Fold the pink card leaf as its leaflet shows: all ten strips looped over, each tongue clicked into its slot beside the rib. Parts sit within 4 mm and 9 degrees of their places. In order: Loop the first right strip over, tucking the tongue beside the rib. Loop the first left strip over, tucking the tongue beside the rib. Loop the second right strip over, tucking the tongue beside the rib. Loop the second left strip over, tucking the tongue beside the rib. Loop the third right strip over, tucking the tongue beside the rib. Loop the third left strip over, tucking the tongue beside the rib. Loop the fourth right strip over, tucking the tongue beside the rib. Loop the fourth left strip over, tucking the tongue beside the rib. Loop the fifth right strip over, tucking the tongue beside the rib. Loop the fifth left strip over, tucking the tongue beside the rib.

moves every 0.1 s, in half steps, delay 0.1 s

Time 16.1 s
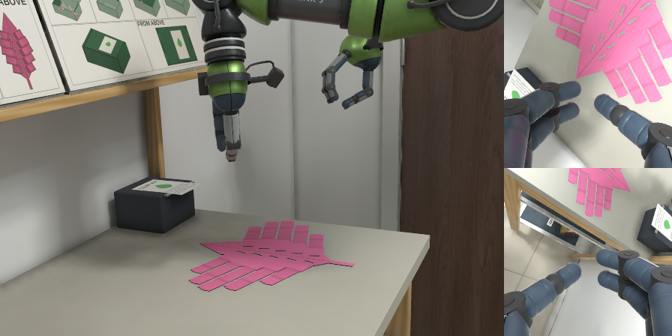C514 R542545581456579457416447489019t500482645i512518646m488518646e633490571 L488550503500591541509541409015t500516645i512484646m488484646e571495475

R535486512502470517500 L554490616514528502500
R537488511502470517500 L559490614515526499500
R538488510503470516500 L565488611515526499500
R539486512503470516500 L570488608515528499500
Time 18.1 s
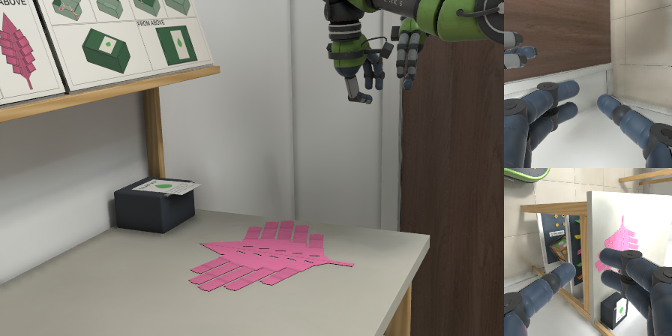C514 R578536590476574437474433431023t500479645i512519646m488519646e657501566 L555540572543571556456571444017t500517645i512483646m488483646e594501486

hold
hold
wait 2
R504498498 L503498496
L503498496
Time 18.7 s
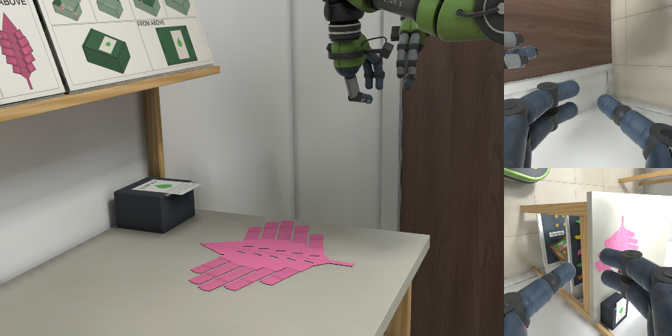C514 R578536590476574437474433431023t500479645i512519646m488519646e657501566 L555540572544571556456571444017t500517645i512483646m488483646e594501486

hold
R501498497
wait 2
B500501501
B501508505
B503521511
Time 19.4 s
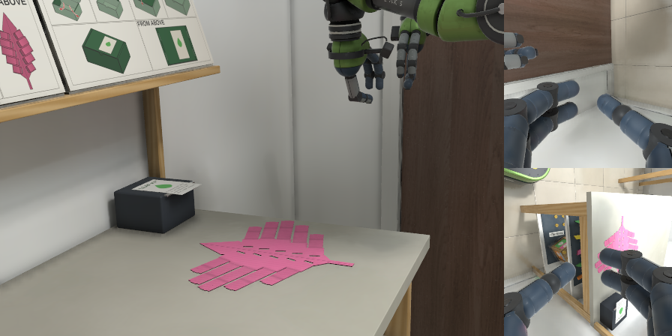C514 R577536589477574437475433431023t500479645i512519646m488519646e656501565 L554540571543571556457571444017t500517645i512483646m488483646e593501484

B505534519
R492498488 B507545525
B508553530
R497498493502498499500 B508557532
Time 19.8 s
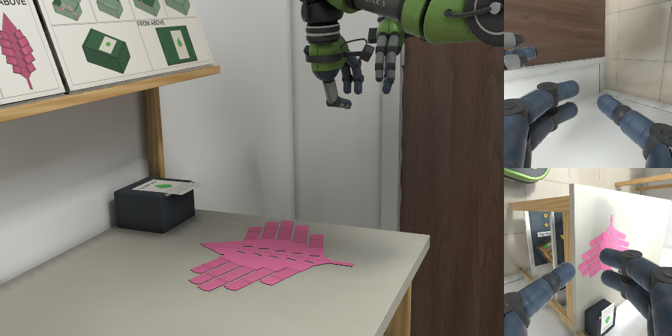C514 R556536570481574435480433429023t500479645i512519646m488519646e637501552 L535540550539571559461571441017t500517645i512483646m488483646e580501466

B508558533
B508555531
B507548527
B505538522
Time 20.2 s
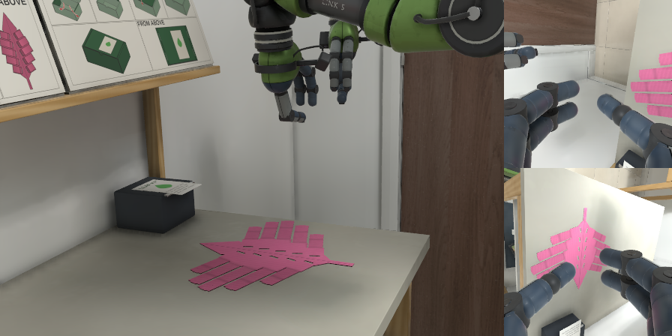C514 R532536542488575434487433427023t500479645i512519646m488519646e615501532 L513540520534570563467571438017t500517645i512483646m488483646e567501442

B504526515
B502512507
hold
hold
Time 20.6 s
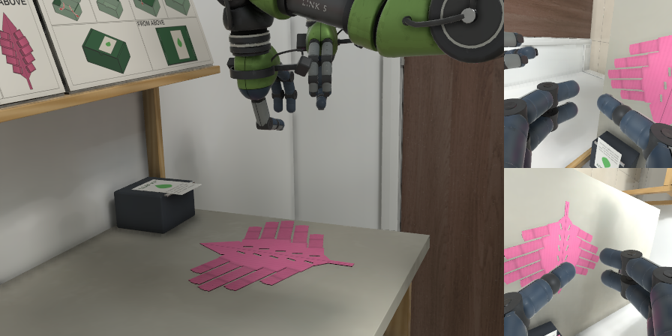C514 R526536533490575434489433426023t500479645i512519646m488519646e609501526 L507540511532570564469571437017t500517645i512483646m488483646e563501434

hold
L500498496
hold
hold
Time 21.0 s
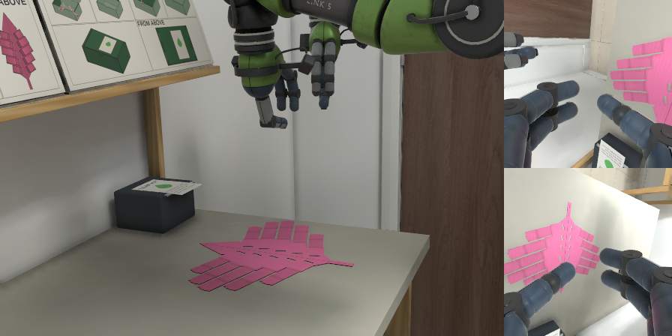C514 R527536534490574434489433427023t500479645i512519646m488519646e609501526 L508540512532571563468571437017t500517645i512483646m488483646e563501435

hold
hold
hold
R503500501 L503500501
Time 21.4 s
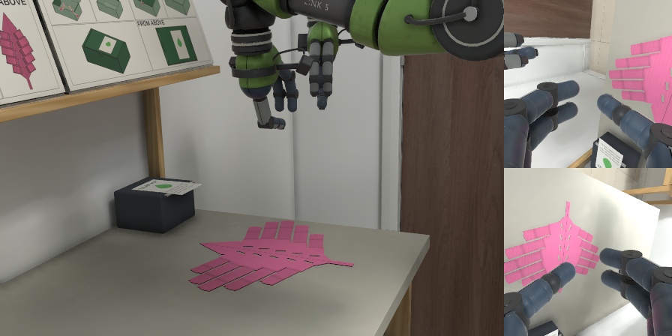C514 R527536534490574434489433427023t500479645i512519646m488519646e609501526 L508540511532571563468571437017t500517645i512483646m488483646e563501434

R502508499e496508502 L502508499e496508502
R501522497e496522502 L501522497e496522502
R501536497e498538501 L501536497e498538501
R502550499e498548501 L502550499e498548501
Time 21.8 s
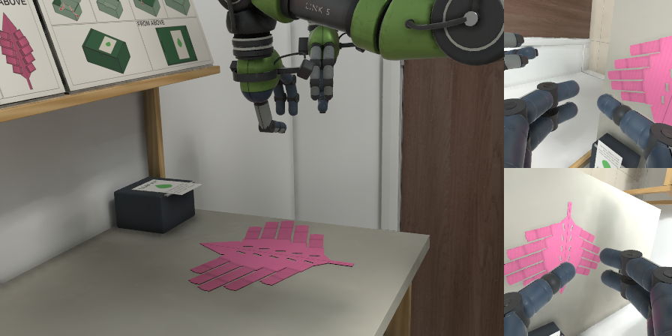C514 R527539534490574434489433427023t500479645i512519646m488519646e609502526 L508542512532571563468571437017t500517645i512483646m488483646e563502434

R502562499e500552500 L502562499e500552500
R502562499e500552500 L502560499e498552501
R502556499e498552501 L502556499e498550501
R502550499e498550501 L502550499e498550501
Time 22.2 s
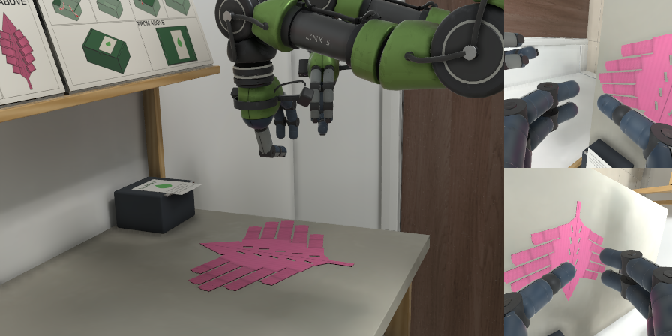C514 R527550534490574434489433427023t500479645i512519646m488519646e609513526 L508554512532571563468571437017t500517645i512483646m488483646e563513434

R502548499e498550501 L502548499e498550501
R502548499e498550501 L502548499e498550501
R502550499e498550501 L502550499e498550501
R502548499e498550501 L502548499e498550501
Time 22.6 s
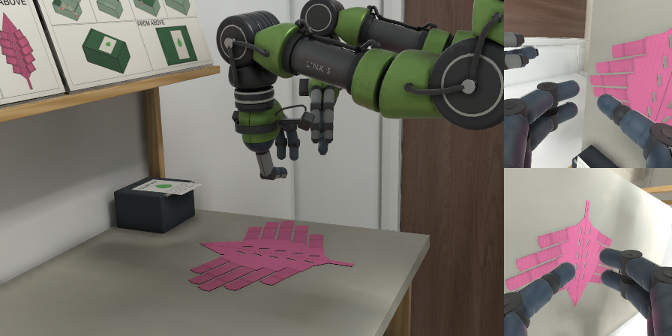C514 R527559534490574434489433427023t500479645i512519646m488519646e609522526 L508563512532571563468571437017t500517645i512483646m488483646e563522434

R502548499e498550501 L502548499e498550501
R502548499e498550501 L502548499e498550501
R502546499e496550502 L502546499e498550501
R502536499e495550503 L502538499e496550502
